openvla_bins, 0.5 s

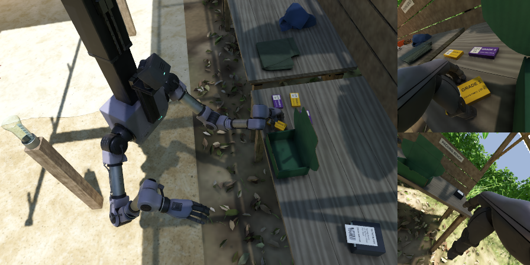R -14 343 1206, 52 54 66, 85 -21 -49, 96, tips 15 -12 123, 26 105 124, 5 106 125, -16 106 122, -40 102 103. L 455 -53 1622, 33 65 69, -59 71 -39, 72, tips 15 -3 124, 24 -90 125, 5 -91 125, -15 -90 122, -37 -89 109. Base. Camera 1346, -11 -58 -81

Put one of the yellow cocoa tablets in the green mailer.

128 128 128 128 128 128 255 128 128 128 128 128 128 128 128 128 128 128 128 128 128 128 128 128 128 129 128 128 118 128 120 128 127 138 128 128 137 128 129 140 128 130 137 128 128 128 128
